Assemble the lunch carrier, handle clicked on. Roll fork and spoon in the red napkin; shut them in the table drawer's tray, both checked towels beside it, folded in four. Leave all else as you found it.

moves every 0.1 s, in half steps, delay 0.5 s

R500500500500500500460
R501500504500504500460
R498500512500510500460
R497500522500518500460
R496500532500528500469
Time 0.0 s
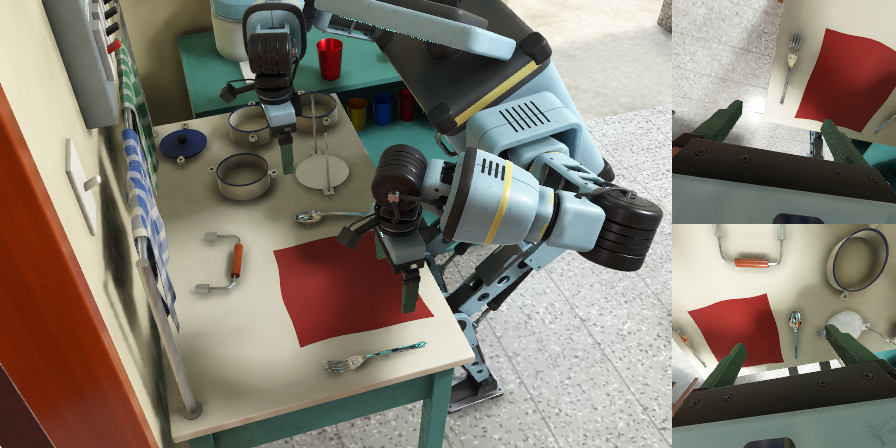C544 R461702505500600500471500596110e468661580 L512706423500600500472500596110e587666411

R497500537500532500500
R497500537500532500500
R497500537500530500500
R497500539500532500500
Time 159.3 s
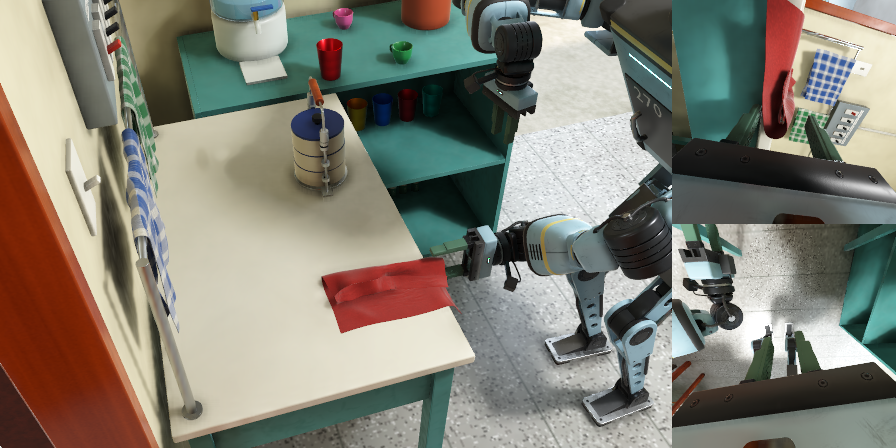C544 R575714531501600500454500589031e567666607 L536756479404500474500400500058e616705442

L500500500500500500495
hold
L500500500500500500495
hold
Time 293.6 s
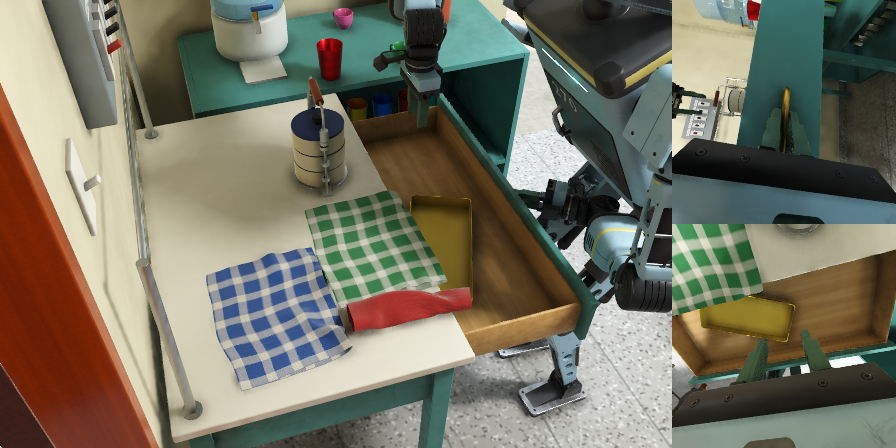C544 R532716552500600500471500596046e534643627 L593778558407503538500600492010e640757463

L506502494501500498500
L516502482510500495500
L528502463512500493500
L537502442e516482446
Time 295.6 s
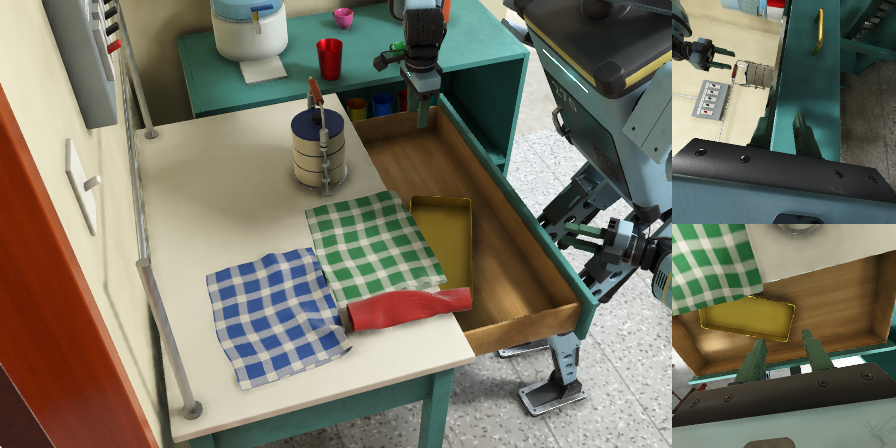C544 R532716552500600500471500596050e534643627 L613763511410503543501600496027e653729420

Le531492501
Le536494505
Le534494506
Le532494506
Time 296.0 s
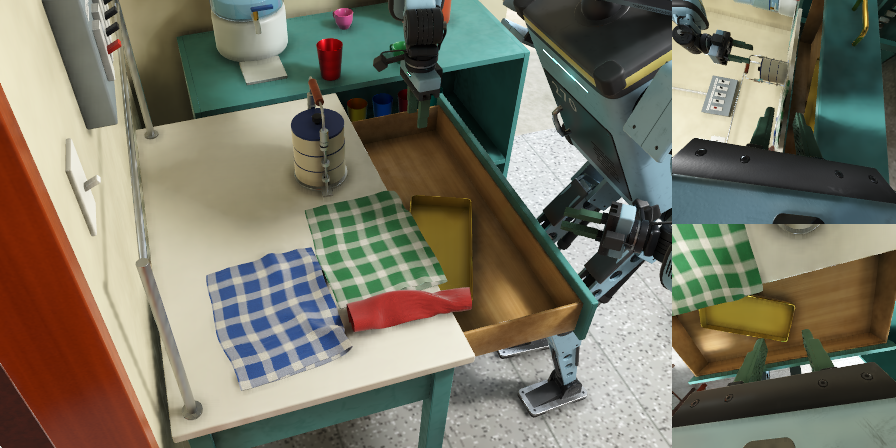C544 R532716552500600500471500596050e534643627 L608749506409502540501600497027e656718413

Le531496507
Le531496507
Le531494507
Le531494507
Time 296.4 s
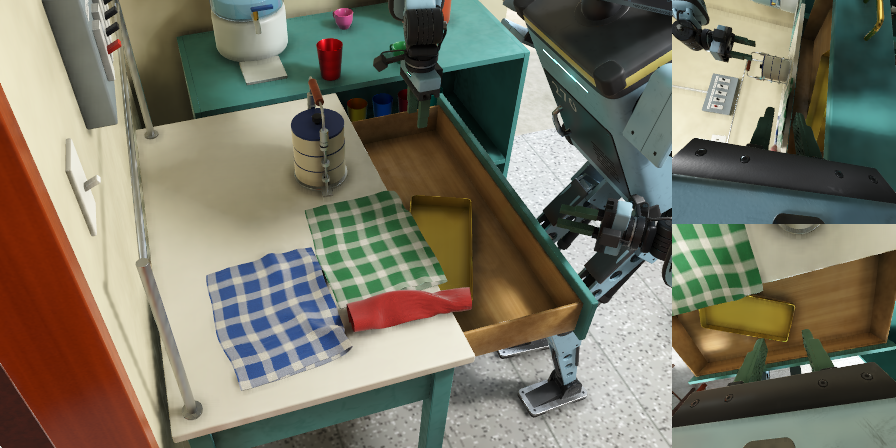C544 R532716552500600500471500596050e534643627 L605746505408502539501600497027e662715412

Le529496509
Le528496511
Le530496511
Le530496511
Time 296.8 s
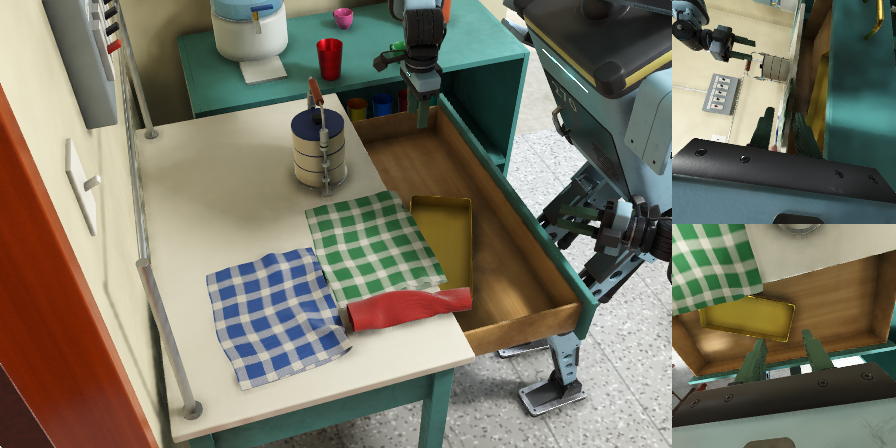C544 R532716552500600500471500596050e534643627 L605746505408502539501600497027e669714414

L502500501502500501500e529496513
Le529494513
Le531494514
Le533496516
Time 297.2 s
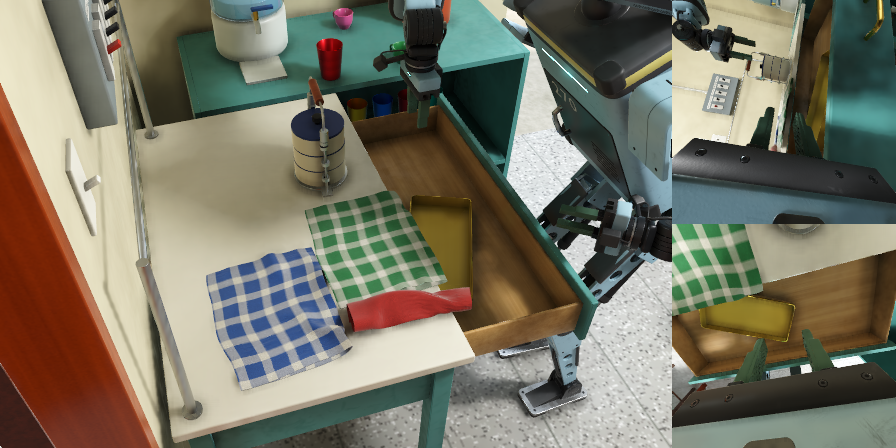C544 R532716552500600500471500596050e534643627 L605746505408502539501600497027e675713416

Le532496518
Le533494521
L481498494500498500522e525502520
L447496482500494500500e509518517
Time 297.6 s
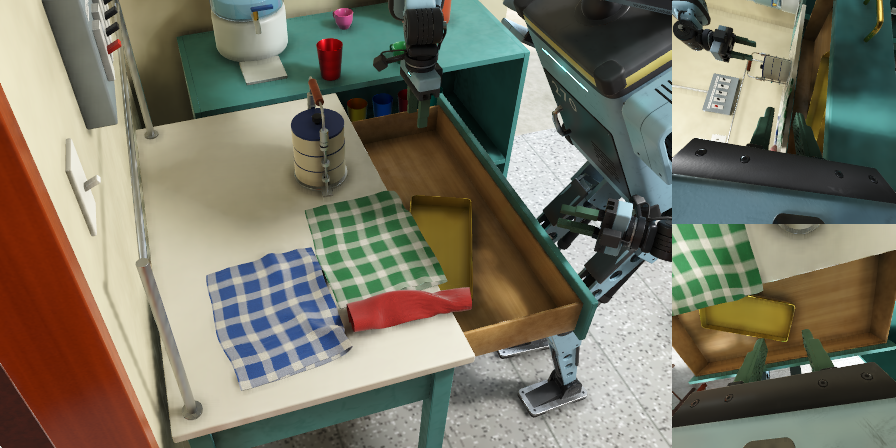C544 R532716552500600500471500596050e534643627 L605746505408502539501600497027e682712418

L423494472500492500500
L417494470500492500500
L418496473500494500500
L418496475
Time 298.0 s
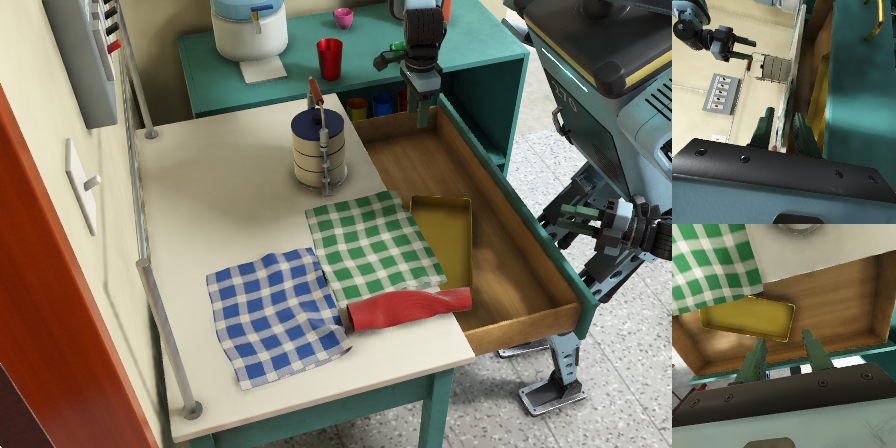C544 R532716552500600500471500596050e534643627 L605746505408502539501600497029e689711422

L418494473499498498500
L419494471497500495500
L421494472498502493500e446526486
L421494472498502493500e420510461
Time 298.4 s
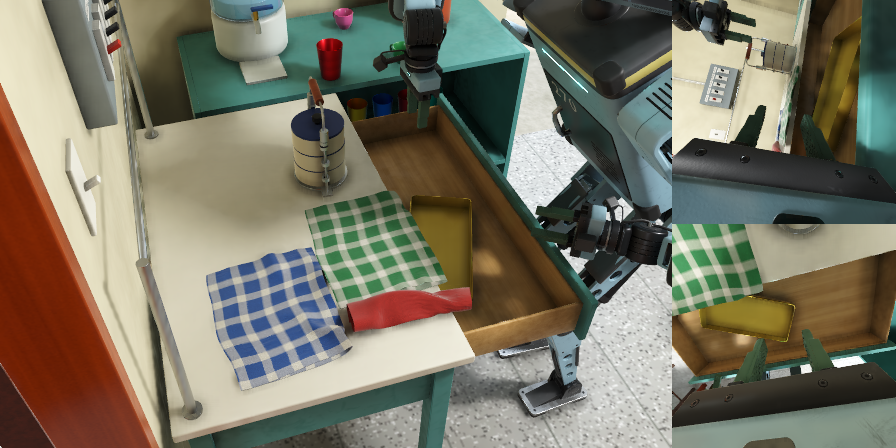C544 R532716552500600500471500596050e534643627 L591745500406502535501600497049e689716426

L427490471497504489500e409486443
L435486472495506484500e408462432
L445484475493510481500e412444433
L456484478491512481500e422432441
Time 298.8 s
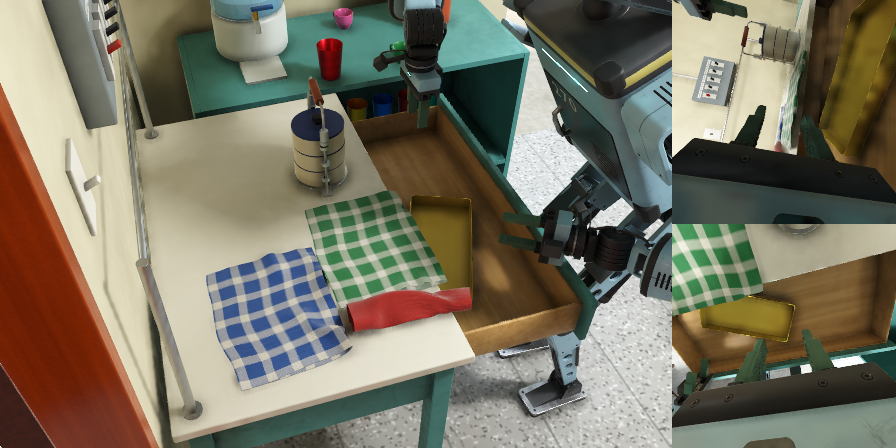C544 R532716552500600500471500596050e534643627 L571744494406503534502600496049e684726429

L465484479492512479500e434428450
R501502498 L468484480492512479500e445432460
R502502492 L470484481490512478500e451436468
R505502485 L474484482489512480500e456438474
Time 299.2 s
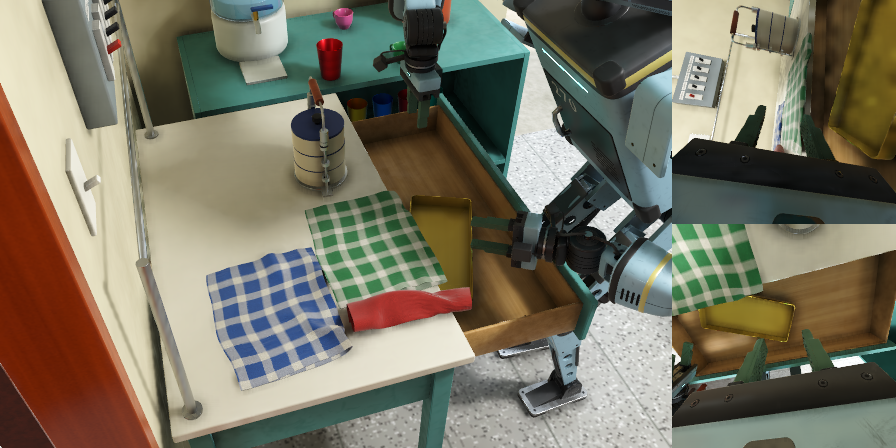C544 R532716552500600500471500596050e534643627 L555741488408513538511599493049e665724418

R506502479 L476486482489514480500e460442479
R507504471 L478490483489514480500
R508504467 L478490483487514479500
R509506465 L478492483487514479500
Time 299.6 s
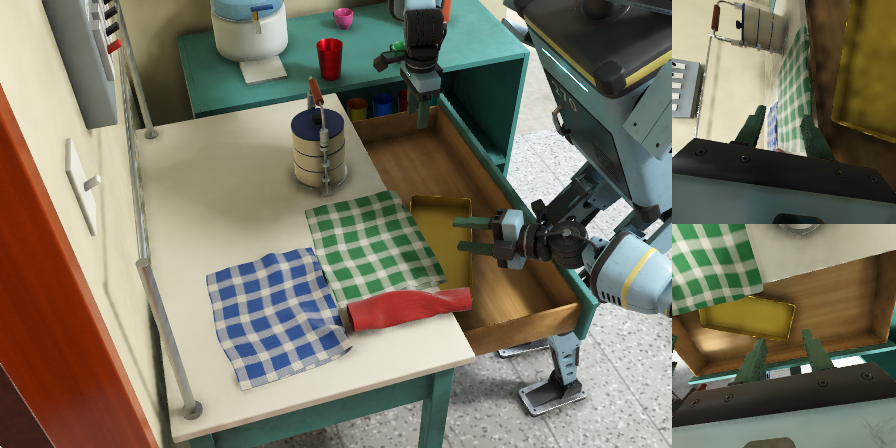C544 R532716551500600500471500596050e534643626 L548738484415529545524596484049e650709408

R507508462 L480490483486516479500
R508512461 L482492482484516476500
R508512459 L483492480482518476500
R508514459e498500453 L485492481482520478500
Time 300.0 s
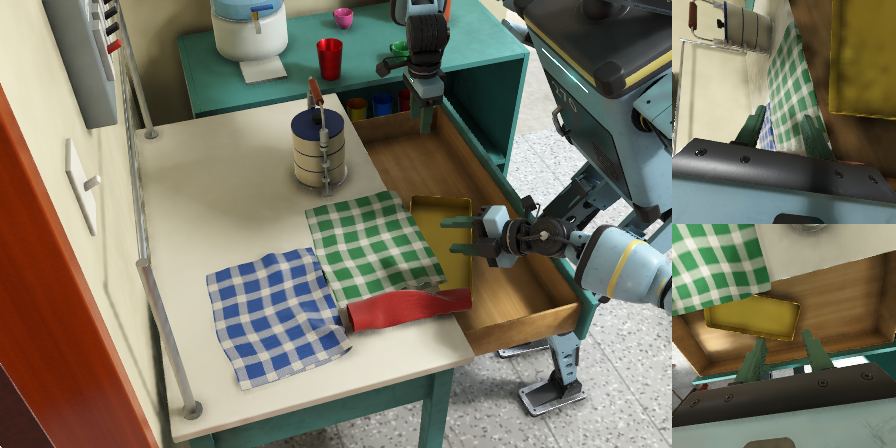C544 R533717546500600500471500596050e533643622 L542735480425544549536590473049e641697403

R508516459 L486492483482520478500
R508518461 L485494481480520477500
R505518462 L484494478477518478500
R505520462 L484496478477518480500
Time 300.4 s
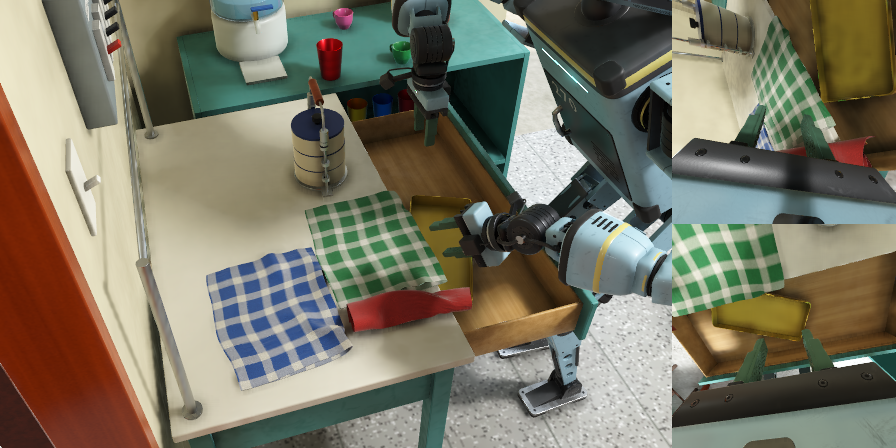C544 R535719538500600500471500596050e531644613 L538734476439561550546579459049e633686402

R507522462 L482496478476518482500
R507524464 L482496476476518482500
R504526466 L480498475476518482500
R504528468 L480498475476518484500
